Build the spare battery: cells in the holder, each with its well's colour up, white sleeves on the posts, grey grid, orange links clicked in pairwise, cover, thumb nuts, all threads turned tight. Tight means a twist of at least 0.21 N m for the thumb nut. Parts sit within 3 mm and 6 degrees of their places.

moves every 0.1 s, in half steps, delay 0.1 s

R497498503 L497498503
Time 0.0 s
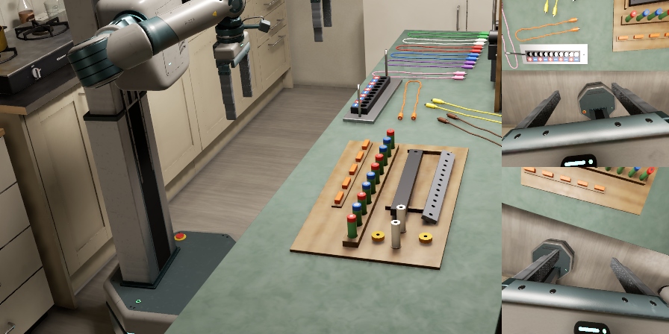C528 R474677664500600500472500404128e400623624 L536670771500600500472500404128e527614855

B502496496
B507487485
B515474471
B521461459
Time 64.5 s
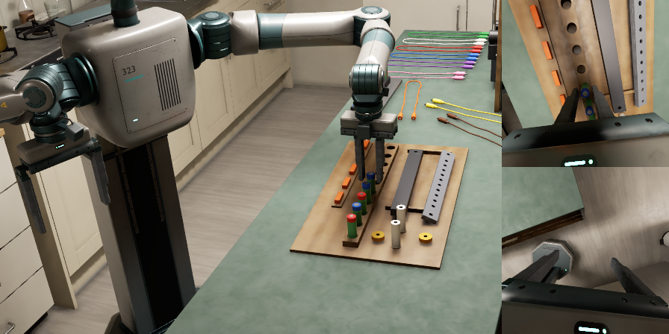C528 R393677549500600500421500438128e310623559 L551726642500600500591500458034e565654726

hold
L499500501500500500465
hold
hold
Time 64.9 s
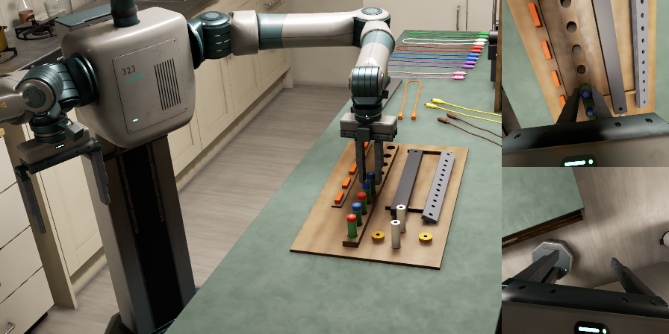C528 R393677549500600500421500438128e310623559 L551727642500600500591500458020e565655726

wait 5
L500500503
hold
hold
L500484503
L500466506
L502442513
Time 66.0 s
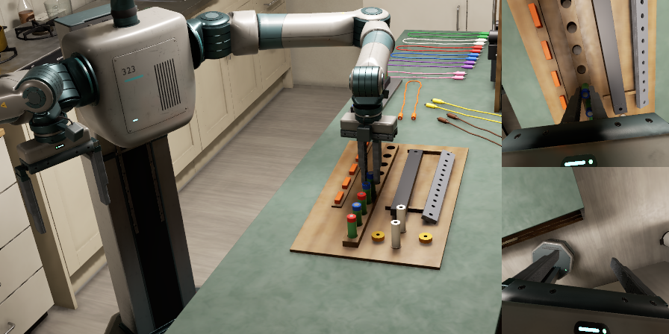C528 R393677549500600500421500438128e310623559 L551727642500600500591500458019e565655726

L503424525
L508422558e498462551
L513428590
L517444621
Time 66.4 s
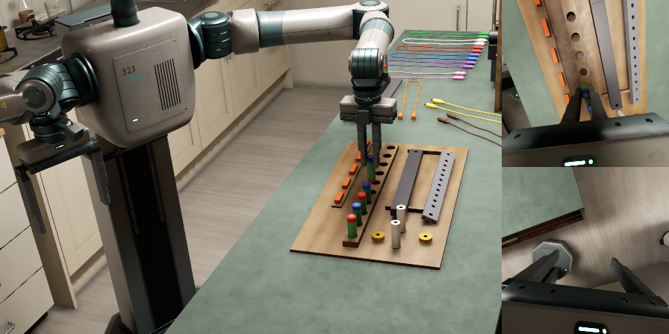C528 R393677549500600500421500438128e310623559 L552716647500600500591500458019e565650730

L519460640
L520474649
L523482652
L522488654
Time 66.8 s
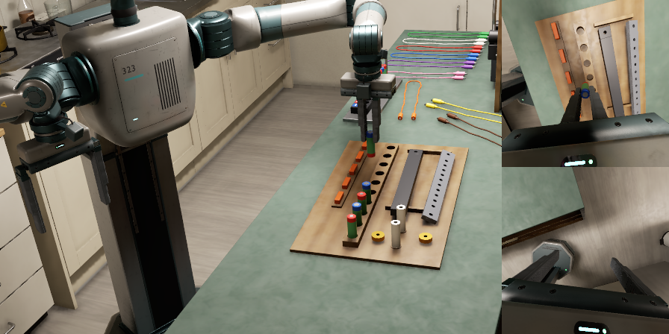C528 R393677550500600500421500438128e310623559 L555710668500600499591500458019e562647750

L522488654
L522488654
L520488655
L520490655e415498632
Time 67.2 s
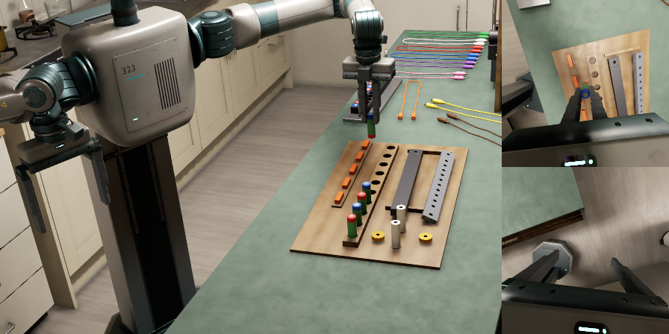C528 R393677550500600500421500438128e310623559 L559708692500600499591500458019e552646774

L520490655e408502625
L522490654e404504615
L522488654e402506605
L522488654
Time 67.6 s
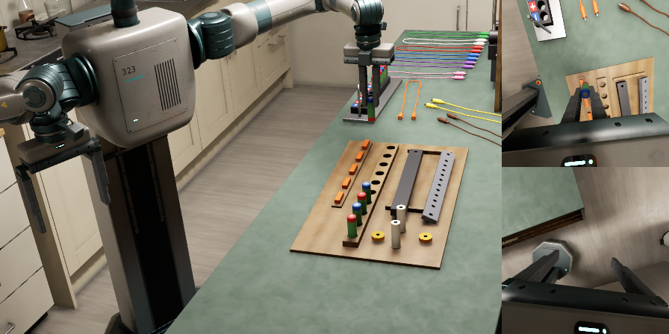C528 R393677550500600500421500438128e310623559 L562707716500600499591500458019e537646795

L522488654
L522490654
L520490655e404504569
L520490655e409506560
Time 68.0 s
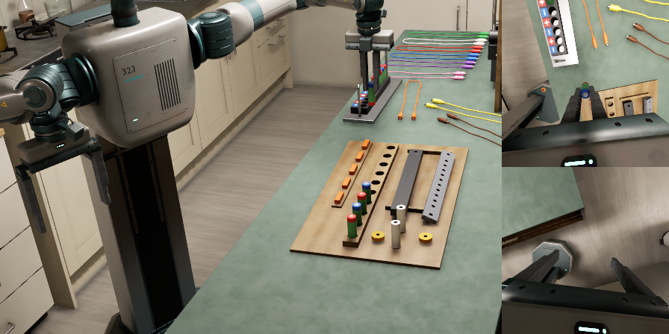C528 R393677550500600500421500438128e310623559 L566705740500600499591500458019e521646810

L520488655e413506550
L522488654e423502543
L522490654e430500535
L522498654e436502530
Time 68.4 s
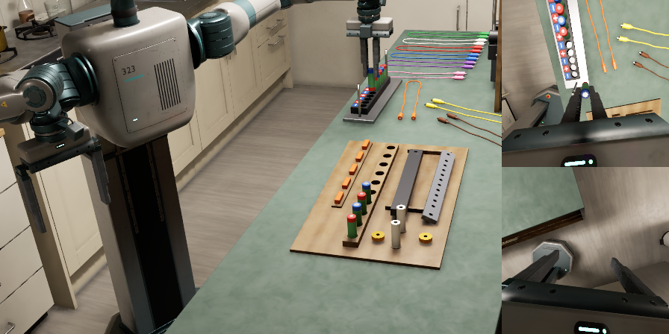C528 R393677550500600500421500438128e310623559 L570704765500600499591500458019e507647819

L520508649e441502524
L519526634e455506518
L515542611
L510556576
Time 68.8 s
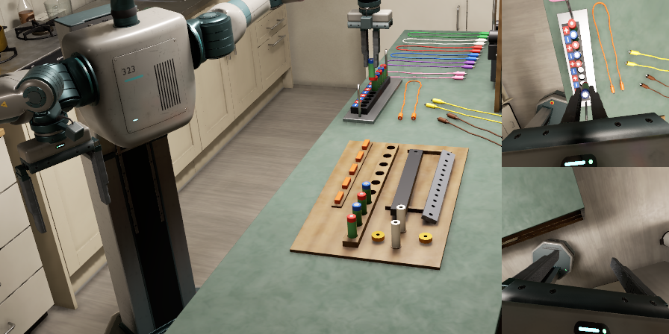C528 R393677550500600500421500438128e310623559 L573706787500600499591500458019e498647823

L505560544
L500556520
L497544509e497518500
L497528503e496512502
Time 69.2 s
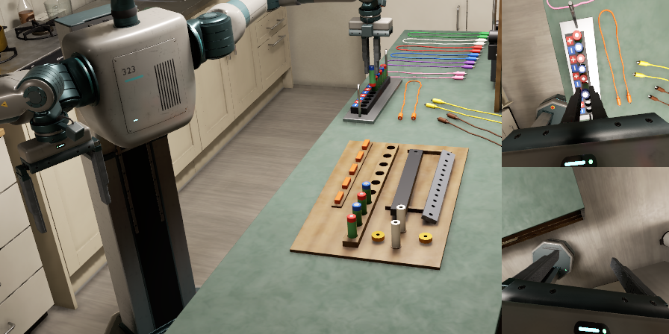C528 R393677550500600500421500438128e310623559 L575714795500600500591500458019e495649824

L497516500
hold
hold
hold
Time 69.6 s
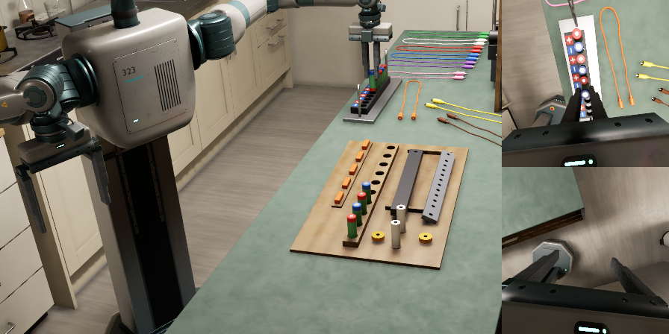C528 R393677550500600500421500438128e310624559 L574718795500600500591500458019e495650824

hold
L499498501
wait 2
L497502500
L497506500
L497512500
L497516500
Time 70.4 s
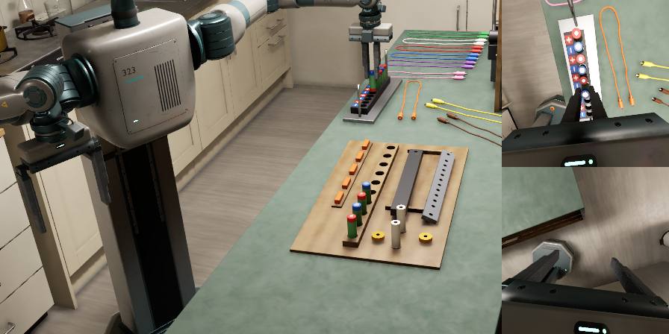C528 R393677550500600500421500438128e310624559 L574719795500600500591500458019e495650824

L497522500
L497526500
L497526500
L499522501
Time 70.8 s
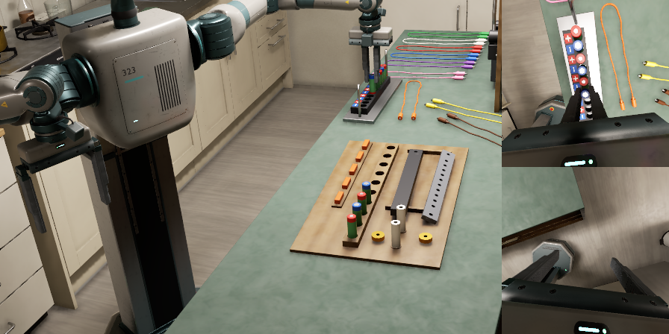C528 R393677550500600500421500438128e310624559 L574723795500600500591500458019e495651824

L499516501
Le497512500
hold
hold
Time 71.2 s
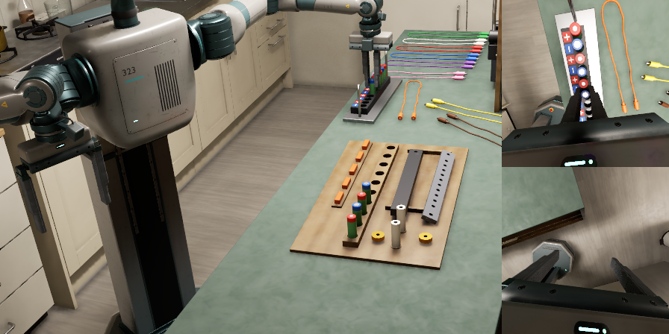C528 R393677550500600500421500438128e310624559 L574726795500600500591500458019e495652824

hold
L497498500
L497498500500500500515
hold
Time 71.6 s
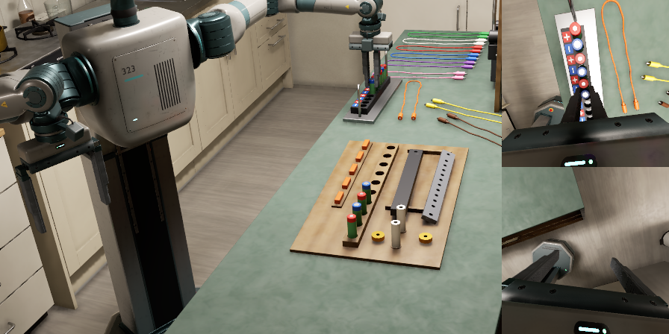C528 R393677550500600500421500438128e310623559 L574726795500600500591500458019e495653824

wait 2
L499496501
L499484501
L497466500
L499440499
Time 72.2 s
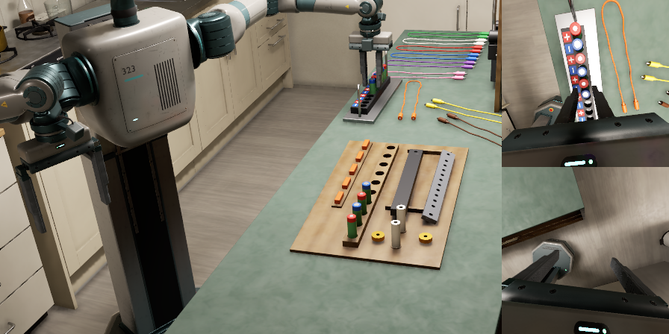C528 R393677550500600500421500438128e310623559 L574725795500600500591500458034e495652824

L497418494
L492410479e503478500
L489414454e511482497
L483430420e521488492
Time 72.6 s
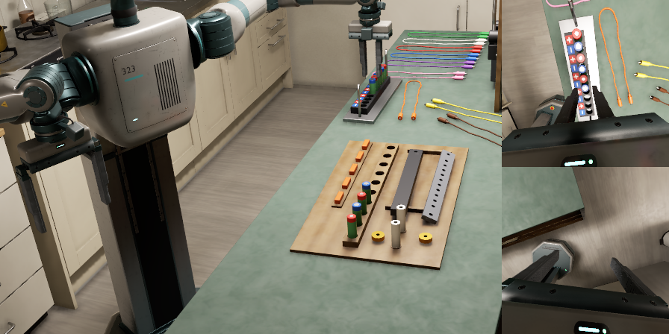C528 R393677550500600500421500438128e310623559 L574715794500600500591500458034e495649824

L478446390e535490486
L473466369e545494482
L470480358e555494478
L470490352e564498470
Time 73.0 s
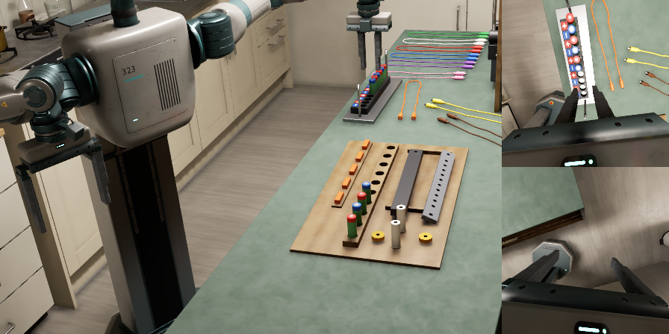C528 R393677550500600500421500438128e310623559 L572705779500600500591500458034e499647822

L468494351e573498464
L468496351e580500457
L468498351e587498450
L470498349e593498440
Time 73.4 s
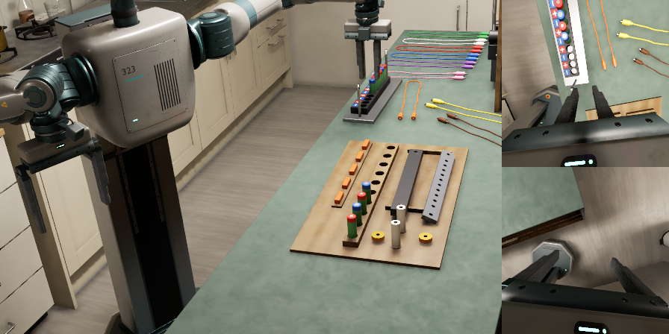C528 R393677550500600500421500438128e310623559 L567704755500600501591500458034e510647817

L470498349e599496429
L470498349e602494420
L468498351e604498411
L467498349
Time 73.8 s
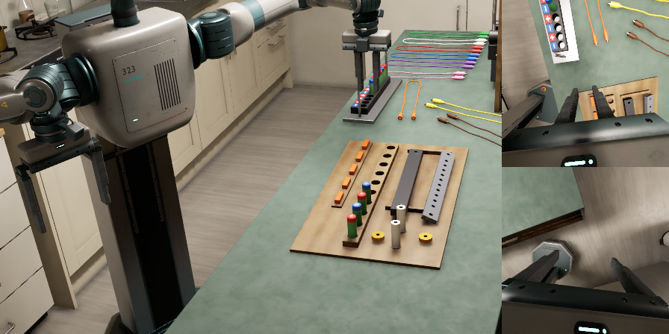C528 R393677550500600500421500438128e310623559 L563704732500600501591500458034e525646807

L467498349
L468496351
L468498351
L468498351
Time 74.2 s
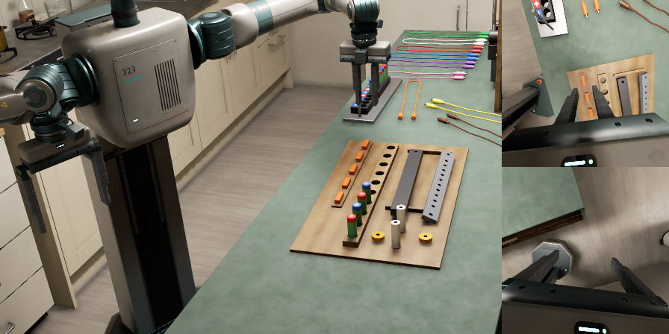C528 R393677549500600500421500438128e310623559 L558704708500600501591500458034e542646790

L470498349
L470496349e573498351
L470496349e563496347
L468498351e555496345
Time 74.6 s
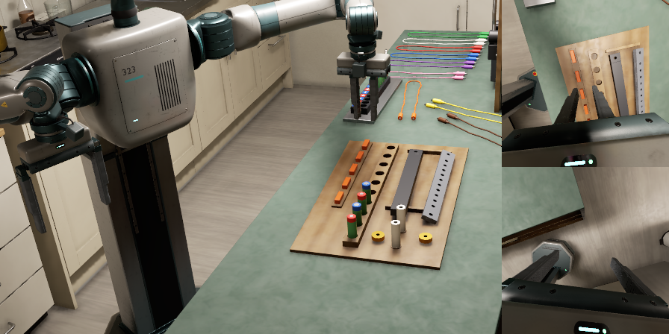C528 R393677549500600500421500438128e310623559 L554704684500600501591500458034e555646768

L468498351e545498343
L468496351e535498339
L468498351e525496341
L468500351
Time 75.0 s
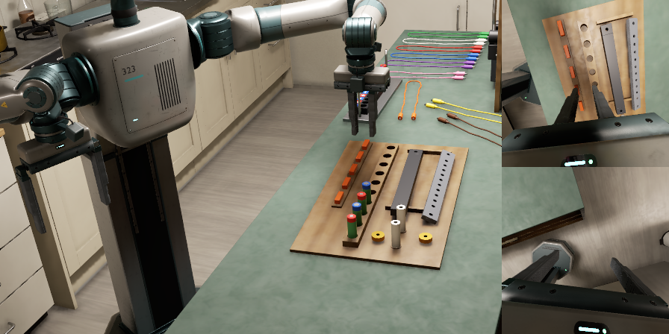C528 R393677549500600500421500438128e310623559 L550704660500600501591500458034e563645743

L470502352
L471510354
L473524361
L476544383
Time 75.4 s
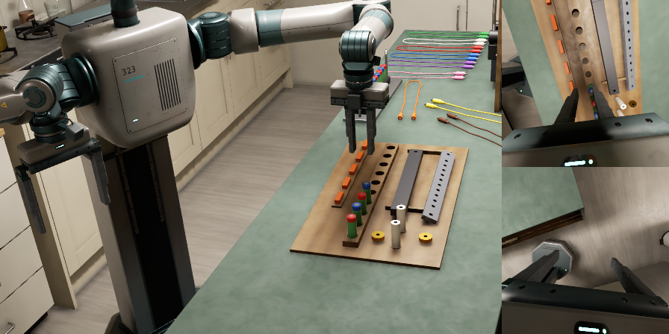C528 R393677549500600500421500438128e310623559 L545704636500600501591501458034e565645718

L481558413
L489560448
L494554475
L498536493
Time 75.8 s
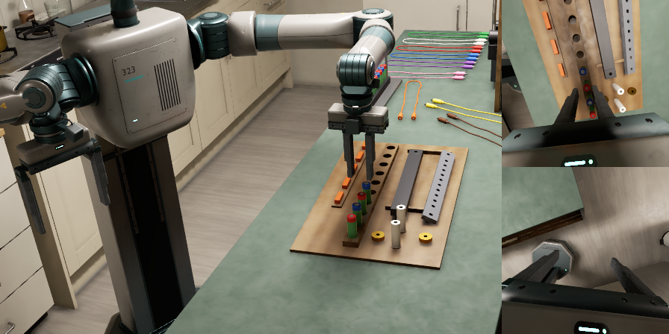C528 R393677549500600500421500438128e310623559 L542712620500600501591501458034e563649702

hold
hold
hold
hold
